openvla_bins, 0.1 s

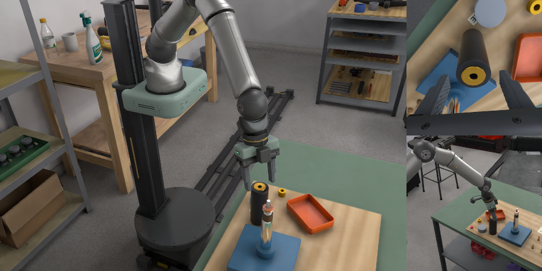R 156 127 971, 14 92 36, 91 -27 31, 65. Base. Camera 801, -5 -84 -54

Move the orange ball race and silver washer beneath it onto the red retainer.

127 119 115 129 128 128 152 128 128 128
